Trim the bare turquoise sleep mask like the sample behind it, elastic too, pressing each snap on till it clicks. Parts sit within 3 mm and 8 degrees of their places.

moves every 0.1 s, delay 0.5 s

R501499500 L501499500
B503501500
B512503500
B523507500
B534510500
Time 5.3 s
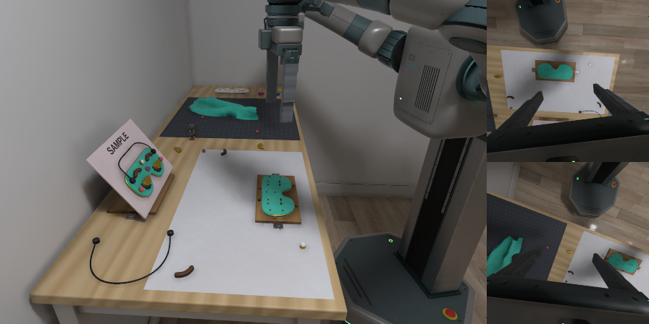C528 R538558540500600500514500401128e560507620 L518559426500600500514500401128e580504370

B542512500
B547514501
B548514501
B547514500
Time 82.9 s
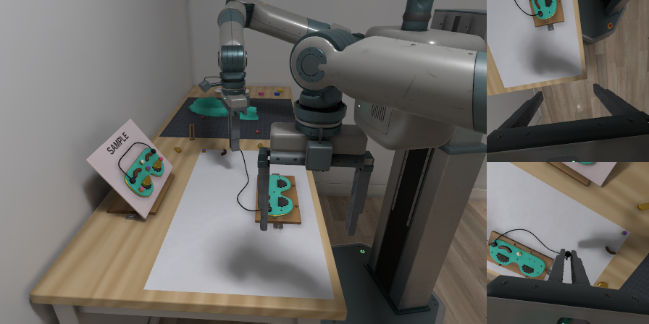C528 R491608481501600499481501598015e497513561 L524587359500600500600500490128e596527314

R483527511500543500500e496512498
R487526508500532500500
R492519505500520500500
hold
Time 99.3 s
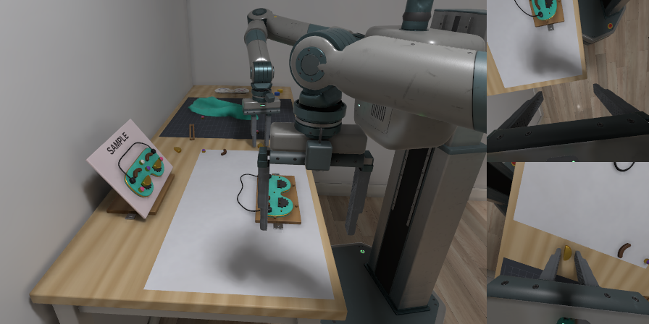C528 R515628529501600500401501486035e517529608 L524587359500600500600500490128e596527314

hold
hold
hold
hold
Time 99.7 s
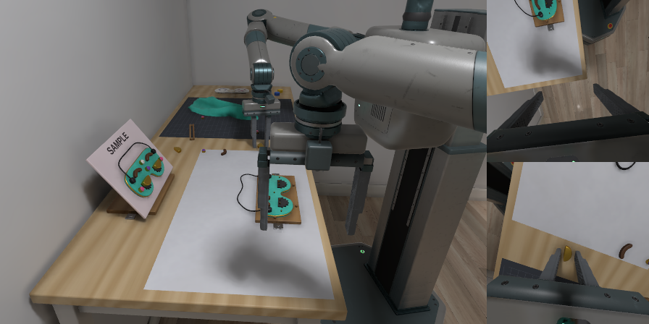C528 R515629530501600500401501486035e518529608 L524587359500600500600500490128e596527314

R500493501
R500486500500499501500
R501478495500493501500
R501474488500485500500e495479489
R501471475500471500500e486473476
R501470463500458500500e478472463
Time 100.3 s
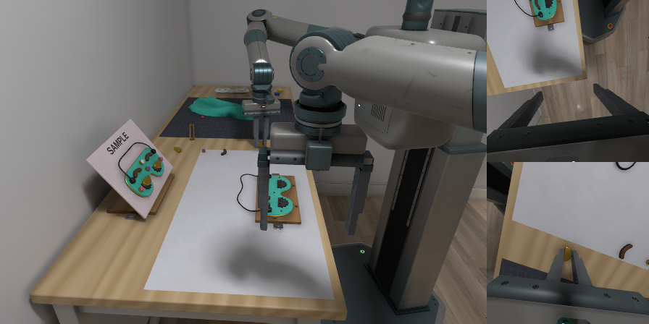C528 R515629529501600500401501486020e517529608 L524587359500600500600500490128e596527314

R502477454500448500500e471477452
R503487449500442500500e468483445
R504494447500439500500e467490441
R505498446499438500500e470494440
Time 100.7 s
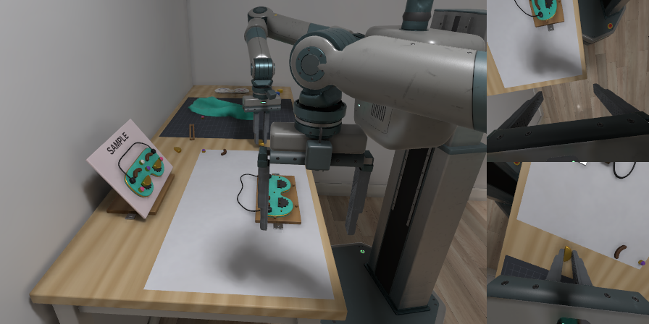C528 R515622527500600500403500477020e516523606 L524587360500600500600500490128e596527314

R507499446499438500500e472498441
R508500446499438500500e475499440
R509499446499438500500e479500439
R509499446499438500500e482501440
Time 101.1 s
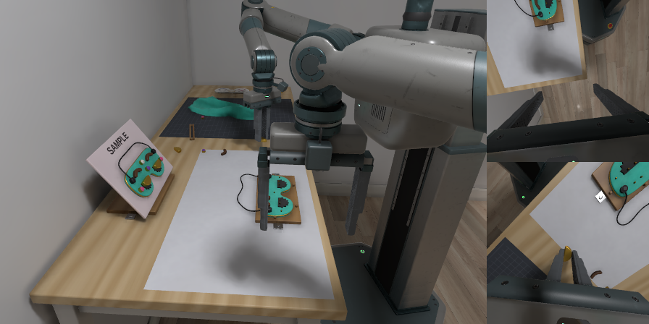C528 R515616513500600500430500429020e507517589 L524587359500600500600500490128e596527314

R510499447499438500500e485503441
R511499447499437500500e487505442
R513499447499437500500e490505442
R514500448499438500500e493506441
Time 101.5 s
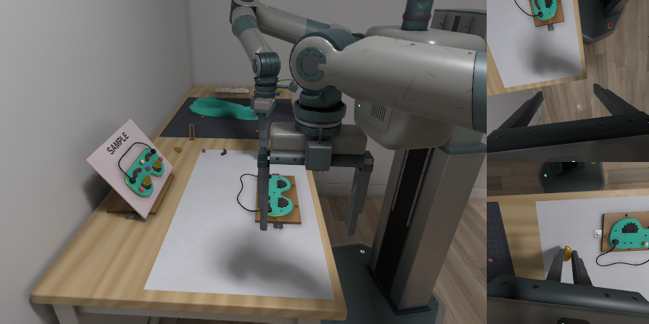C528 R517616496500600500491500400020e498515569 L524587359500600500600500490128e596527314

R514500449499439500500
R514500452499443500500
R512504461499453500500
R510508472499465500500
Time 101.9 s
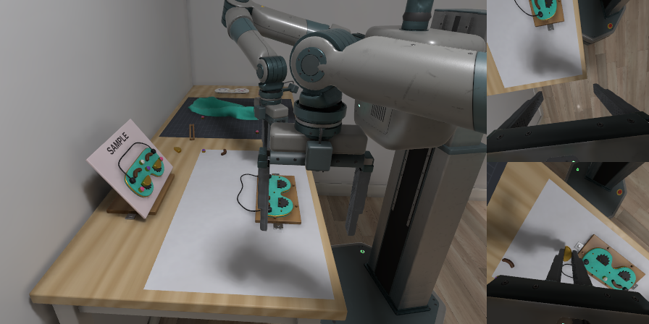C528 R519615478500600500556500417020e494516551 L524587359500600500600500490128e596527314

R506511484499479500500
R503511493
R501509498
R501506500
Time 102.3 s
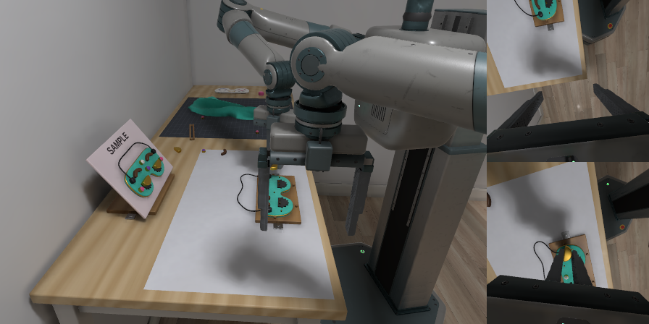C528 R524616462501600500595500468020e493519534 L524587359500600500600500490128e596527315

hold
R501500501500500501500
hold
R501499501
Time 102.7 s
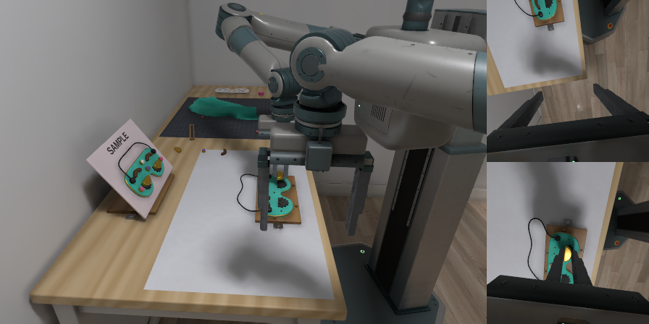C528 R525619457501600500600499492020e492522529 L524587359500600500600500490128e596527315

hold
hold
R500502499500499500500
R500504498
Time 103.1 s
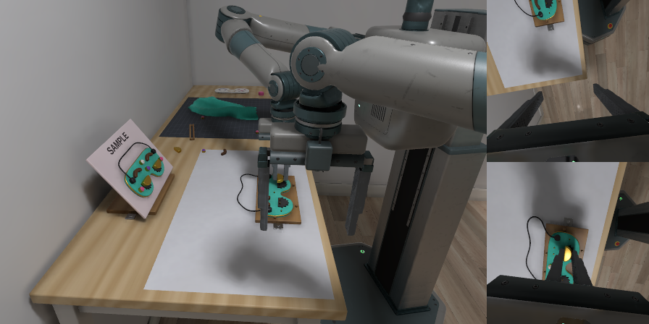C528 R525620456501600500600499492020e492523529 L524587359500600500600500490128e596527315

R500506498e499503497
R501505499e500501496
R501505500
R501505501
R501506501
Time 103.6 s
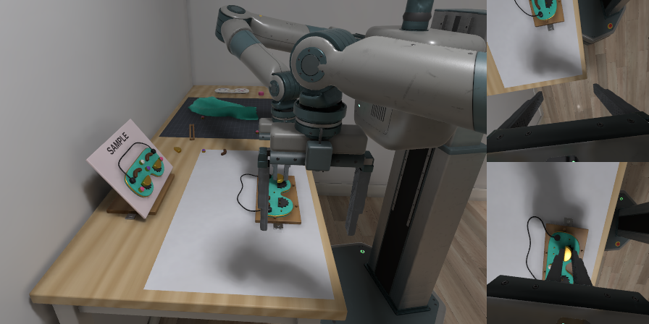C528 R525621456500600500600500493020e492523528 L524587359500600500600500490128e596527315

R501508501
R501510501
R501513501
hold
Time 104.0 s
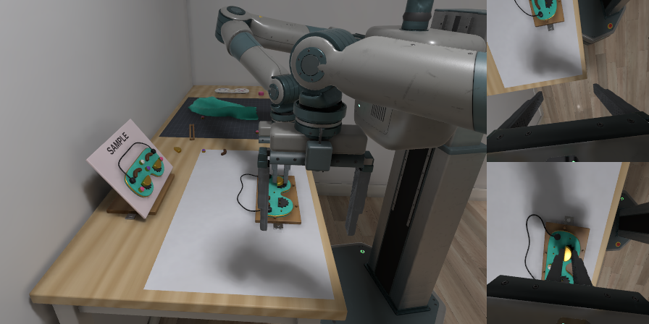C528 R525623455500600500600500493020e492524527 L524587359500600500600500490128e596527315

hold
hold
hold
hold
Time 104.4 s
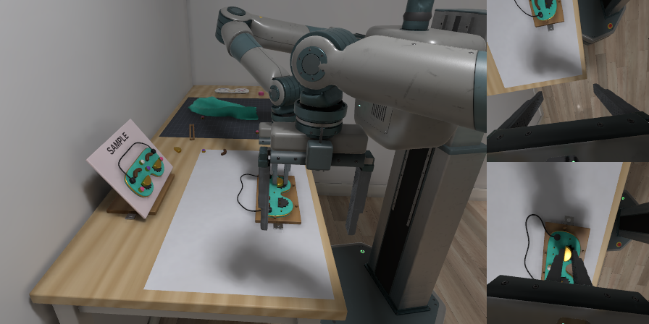C528 R525623455500600500600500493020e492524526 L524587359500600500600500490128e596527315

R501505502
R501500502500499499510
R501499502500499499507
hold
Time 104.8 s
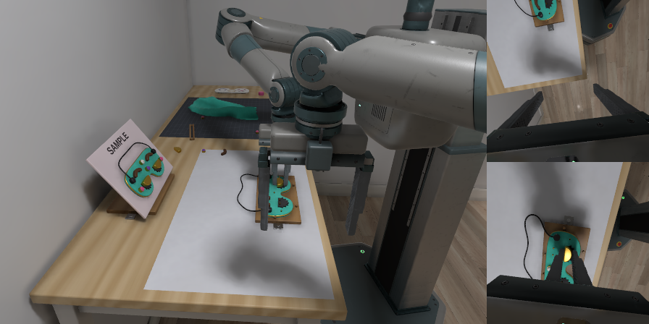C528 R525624455500600500600500492020e492525526 L524587359500600500600500490128e596527315

R501499501
R501498501
R501493501
R499486502500501501500
R493479507500506501500
R484475514500514500508
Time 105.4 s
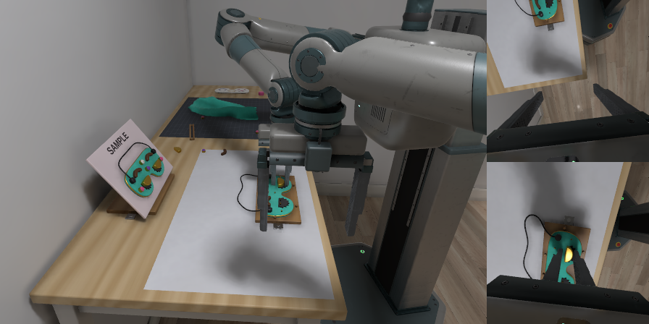C528 R525624456501600500600499493027e492525527 L524587359500600500600500490128e596527315

R467479527500528500500
R452486539500541500500e502490556
R439494549500551500500e504495565
R433497554500557500500e506499567
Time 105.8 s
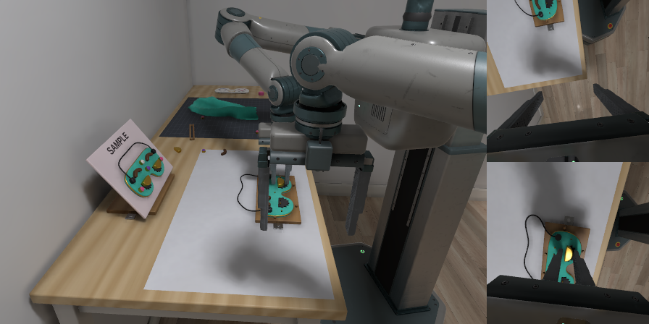C528 R525622456500600500600500493027e492523528 L524587359500600500600500490128e596527315

R430499556500559500500e509500564
R430500557500560500500e511501560
R429500558500560500500
R429500558501560500500
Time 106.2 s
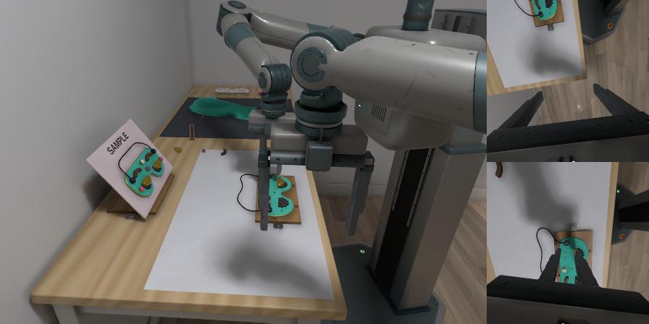C528 R514616464500600500593500462035e493519544 L524587359500600500600500490128e596527315

R429499558501560500500
R429499558501560501500e509505530
R429500558501561501500e508505525
R429500558501560501500e505506517
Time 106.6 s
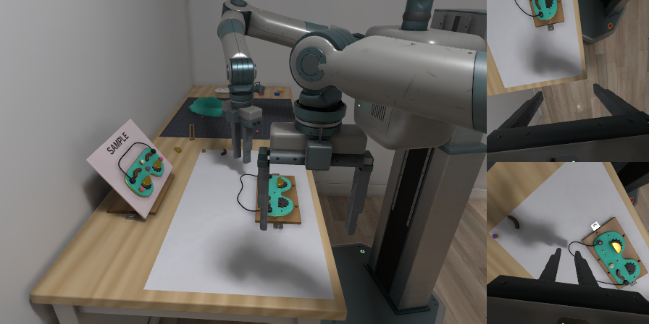C528 R492616481501600499551499414035e496519564 L524587359500600500600500490128e596527314

R430503556501559501500e503509512
R434508553500555501500e499513505
R447515544500545501500e496515499
R461520533500533501500
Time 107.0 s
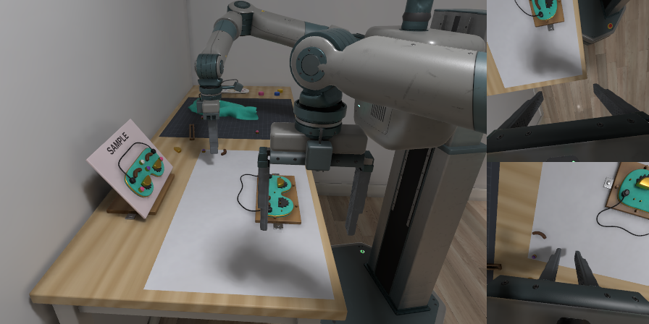C528 R472616497501600499496499400035e498521573 L524587359500600500600500490128e596527314

R478520519501520501500
R489515509
R497511503
R499506501500501501500
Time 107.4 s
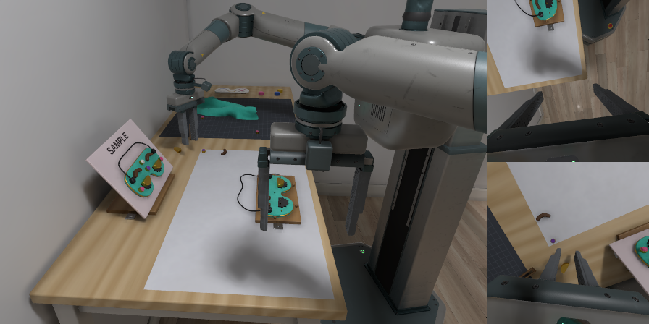C528 R447617516501600499431500428035e500524579 L524587359500600500600500490128e596527314

hold
hold
hold
hold
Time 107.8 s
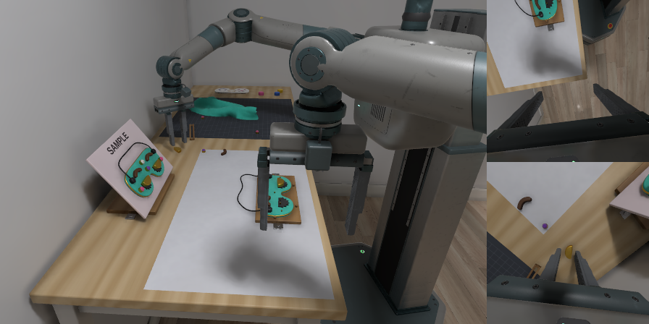C528 R440623523501600500416501446035e499528578 L524587359500600500600500490128e596527314

R501503501500498500500
R500507501500496500500
R500510501500496500500
R500510501
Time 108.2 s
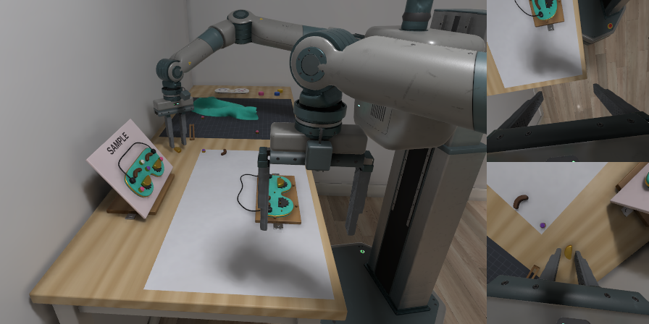C528 R439624523500600500416500446035e498528578 L524587359500600500600500490128e596527314

R500508501
R501505501
R501503501
hold
hold
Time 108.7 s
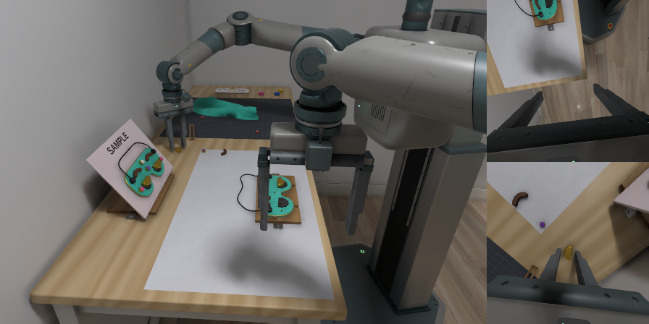C528 R439627523500600500417500444035e498529577 L524587359500600500600500490128e596527314

R501499501500500500465
hold
hold
hold
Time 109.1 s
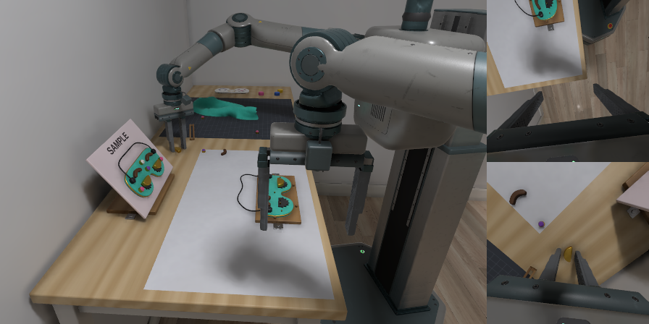C528 R439629523500600500418500443035e498531577 L524587359500600500600500490128e596527314

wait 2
R501493500
R502486499
R507479494500501500500
R515474485500503500500
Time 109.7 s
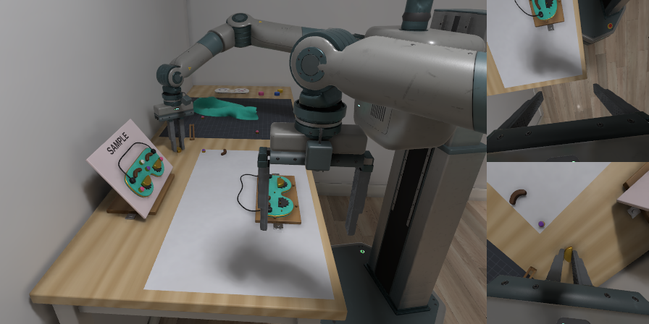C528 R439629523500600500418500443020e498531577 L524587359500600500600500490128e596527314

R530471470500507500500
R543470455500510500500e501472487
R554477444500512500500e498473479
R560486438500513499500e496477473
R563495435499514499500e493482465
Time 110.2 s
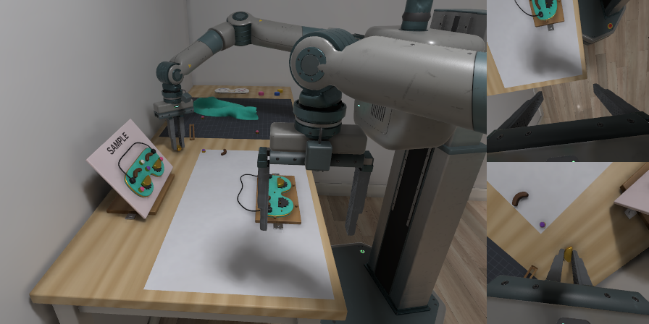C528 R439626522500600500418500443020e498529577 L524587359500600500600500490128e596527314

R564498435499515499500
R564499434499515499500
R565499434499515499500
R565499434500515499500e494486442
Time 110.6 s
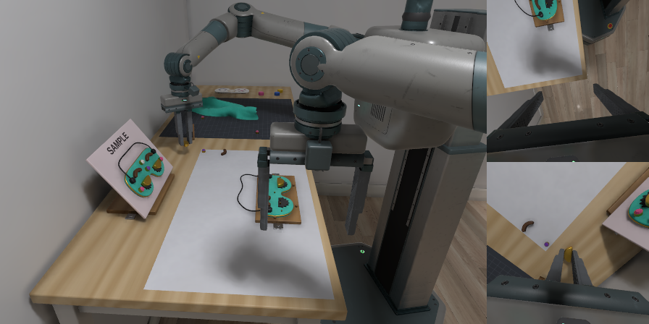C528 R450617510500600500413500451020e499521575 L524587359500600500600500490128e596527314

R564499435500515499500e496486436
R564499434500514500500
R564499434499514500500
R565499434499514500500
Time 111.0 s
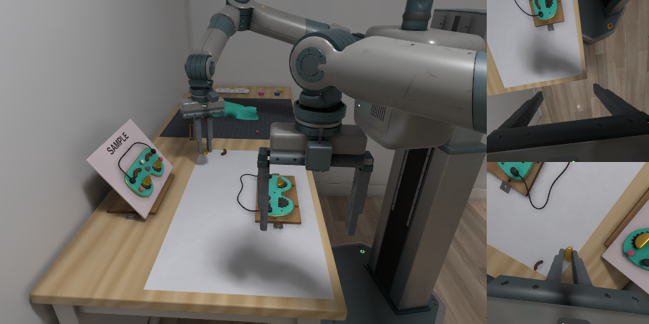C528 R472616486500600500406500467020e496514559 L524587359500600500600500490128e596527314

R564499435499515499500e510492426
R563499437499515499500
R559500440499514500500
R549503451499511500500
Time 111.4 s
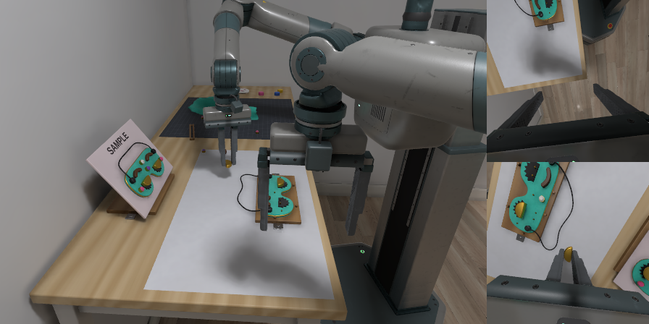C528 R492616465500600501402500483020e495509538 L524587359500600500600500490128e596527314

R536508464499508500500
R521510480
R511511491
R504508498
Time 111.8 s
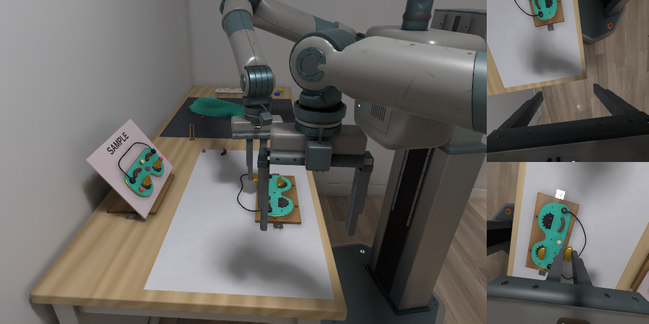C528 R512616444500600500400500499020e499506514 L524587359500600500600500490128e596527315

R502506500
R501503500500500500500
hold
hold
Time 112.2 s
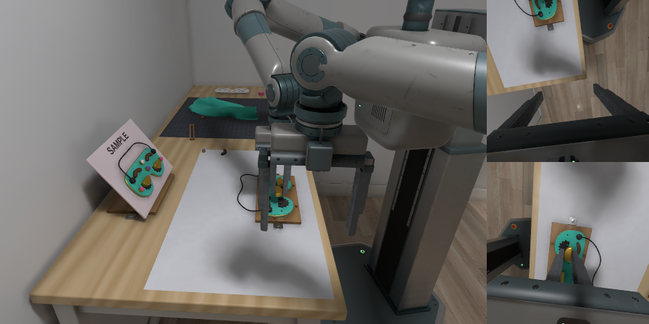C528 R523618432500600500400500507020e502507503 L524587359500600500600500490128e596527315

hold
hold
hold
R500498502
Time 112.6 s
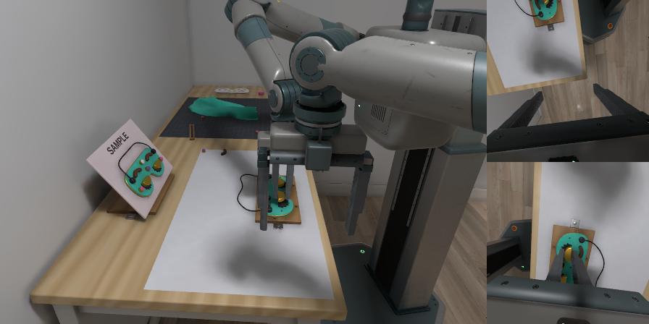C528 R524620432500600500400500507020e502508502 L524587359500600500600500490128e596527315

hold
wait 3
R501500501
hold
hold
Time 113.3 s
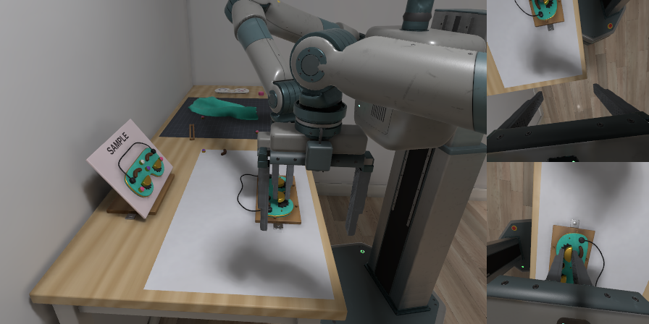C528 R523620432500600500400500507020e502508502 L524587359500600500600500490128e596527315

hold
R502502501
R502504501
R502506501
R502505500
R501505500
R501504501
R501506501
R501508501
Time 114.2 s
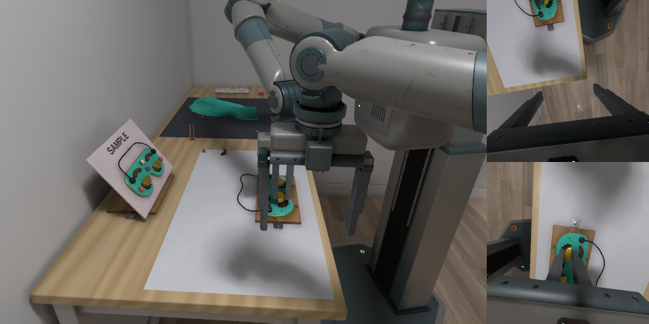C528 R524621432500600500400500507020e502509502 L524587359500600500600500490128e596527315

R501510501
R501512501
R501513501
hold
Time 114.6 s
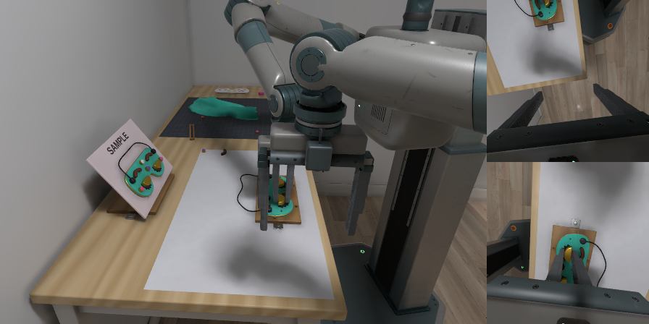C528 R524623432500600500400500507020e502510501 L524587359500600500600500490128e596527315

hold
hold
hold
R501505502
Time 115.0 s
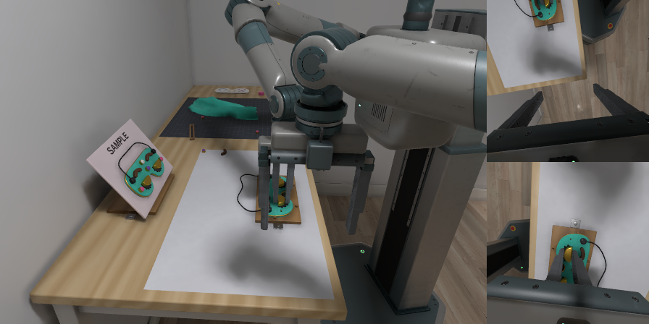C528 R524623432500600499400500508020e502510501 L524587360500600500600500490128e596527315

R501501502500500500510
R501500502500500500507
R502498501
R501492501500500500500
R501486503
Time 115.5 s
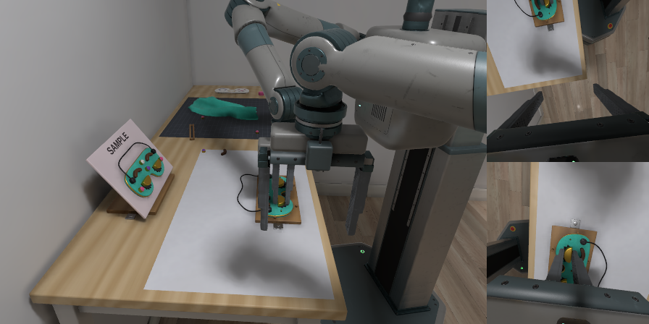C528 R524624432500600499400500508020e502511501 L524587359500600500600500490128e596527315

R498478510
R496475521e499481523
R491479541e496479539
R487486559
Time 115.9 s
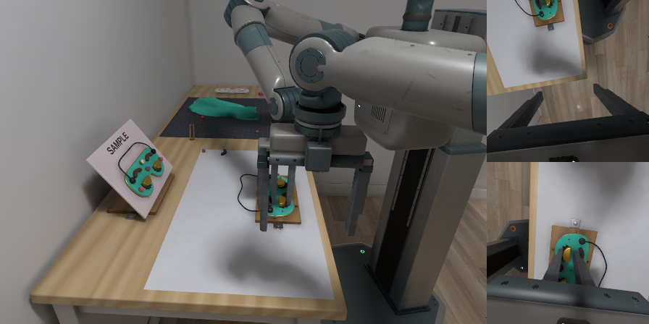C528 R524624432500600500400500508027e502511501 L524587359500600500600500490128e596527315

R485493574
R484496582
R485498586e495493581
R486499588e500495583
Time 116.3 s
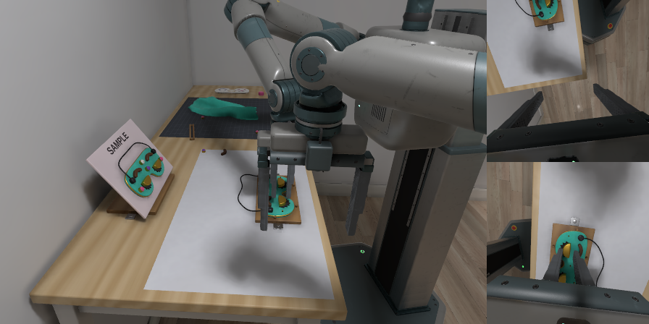C528 R523618435500600500400500508027e502505507 L524587359500600500600500490128e596527315

R488500588501499500500e505496585
R490500588e511498586
R492500588e516503589
R493500589e523504591
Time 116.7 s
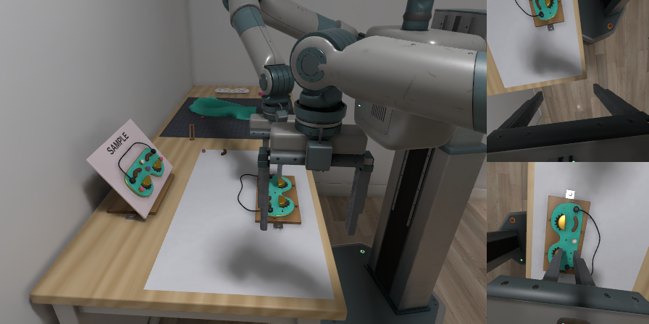C528 R518616455500600499400500508027e499502524 L524587359500600500600500490128e596527315

R495500589e530507593
R497500589e538510593
R499500589e546513591
R500500589e555516591
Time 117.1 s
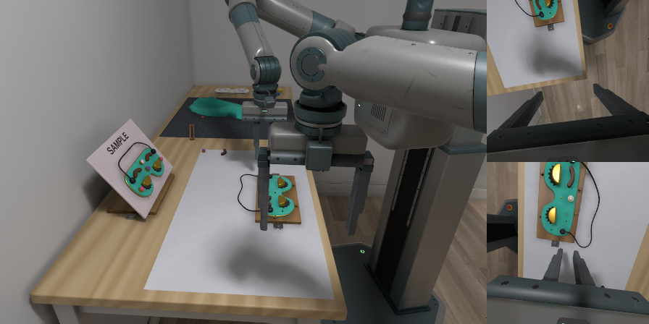C528 R513615485500600499400500507027e502500559 L524587359500600500600500490128e596527314

R501500589e563521589
R503500589e571528585
R504504587
R506509582e575552572
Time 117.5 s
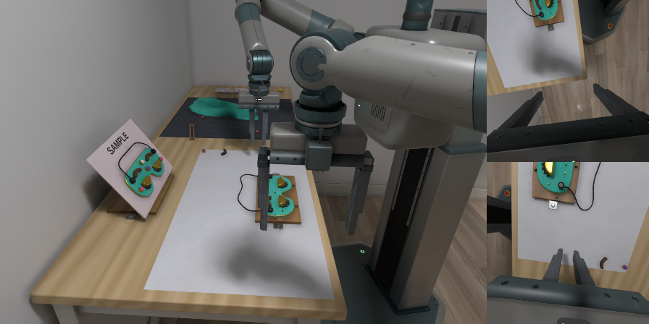C528 R511616513500600499400500507027e513503590 L524587359500600500600500490128e596527314

R505516567e562559556
R505520550e546556539
R503520531e525541521
R501515516e510525509
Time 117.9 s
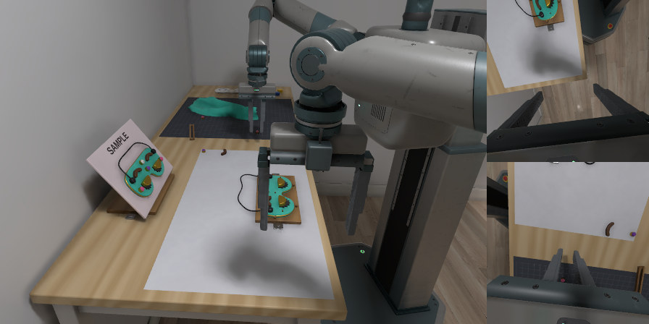C528 R511616541500600499400500507027e535511618 L524587359500600500600500490128e596527314

R500510506e502513504
R501506502e499508501
hold
hold
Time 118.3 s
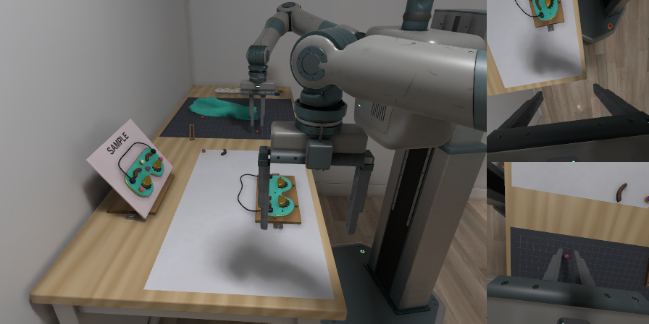C528 R513621561500600498400500507027e553529634 L524586360500600500600500490128e596527315

hold
hold
hold
hold
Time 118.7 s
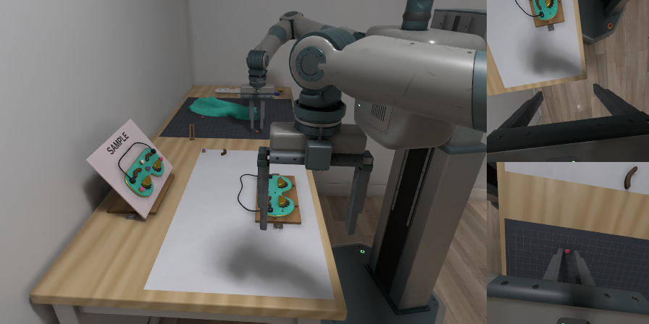C528 R513624564500600500400500507027e554532635 L524587360500600500600500490128e596527314

R501500499
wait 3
R501499500
hold
hold
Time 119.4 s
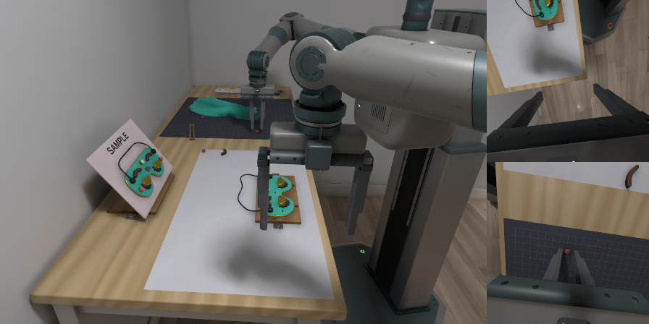C528 R513624564500600500400500507027e553533635 L524587360500600500600500490128e596527315

R501503500
R502507501e498506499
R502510501e498509500
R502510501e499510501
R501508501e500508502
R501506500e499506501
hold
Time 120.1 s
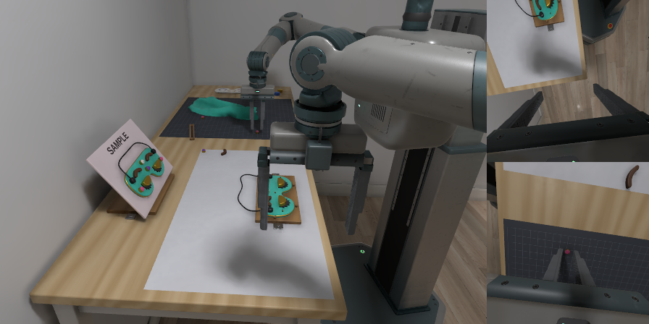C528 R513625564500600500400500507027e553533635 L524587360500600500600500490128e596527315

hold
hold
R501500501500500500473
hold
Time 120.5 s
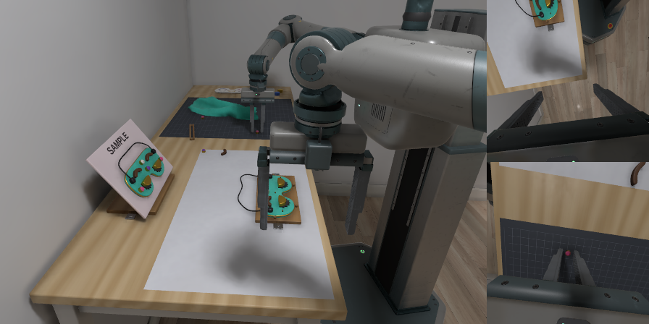C528 R514628564500600500400500507027e553536635 L524587360500600500600500490128e596527315

hold
hold
hold
hold
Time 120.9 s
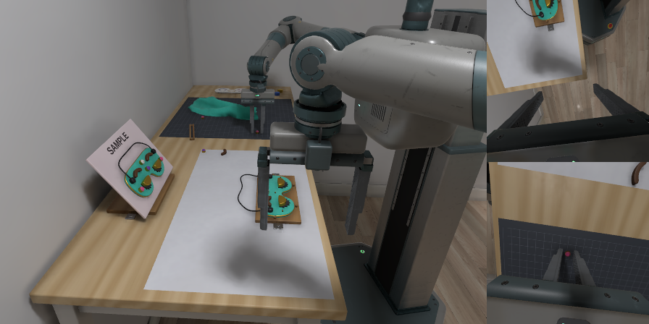C528 R513629564500600500400500507013e553537635 L524587360500600500600500490128e596527314

R501493500e502502502
R501487498e502503502
R500479490e494502497
R499474478e482495492
R497470456
R495470436
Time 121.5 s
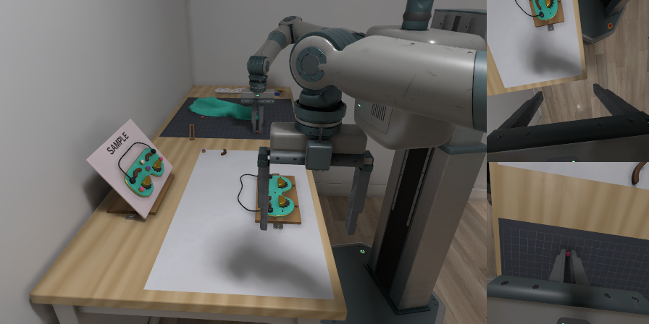C528 R513628564500600500400500507013e553537635 L524587360500600500600500490128e596527314

R495478420e419466442
R497487411e414468428
R499494407e417472419
R501498406e423480410
